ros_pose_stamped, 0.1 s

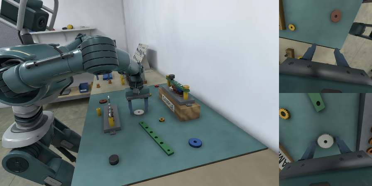R 457 -108 19, 0 0 -100, -100 1 0, 66. L 302 217 127, 0 0 -100, -100 0 0, 61. Base. Camera 342 -775 384, 17 91 -37, 97 -22 -8
right_pose: {position: {x: 0.4573, y: -0.1084, z: 0.0188}, orientation: {x: 0.705, y: -0.709, z: -0.001, w: 0.002}}
right_gripper: {position: 0.0658}
left_pose: {position: {x: 0.3017, y: 0.2168, z: 0.1272}, orientation: {x: -0.706, y: 0.708, z: 0.000, w: 0.000}}
left_gripper: {position: 0.0606}
base: {forward: 0.0000, left: 0.0000, turn_left: 0.000}

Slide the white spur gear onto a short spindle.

right_pose: {position: {x: 0.4573, y: -0.1085, z: 0.0148}, orientation: {x: 0.705, y: -0.709, z: -0.001, w: 0.001}}
left_pose: {position: {x: 0.3016, y: 0.2168, z: 0.1272}, orientation: {x: -0.706, y: 0.708, z: -0.001, w: 0.001}}
base: {forward: 0.0001, left: 0.0000, turn_left: 0.000}
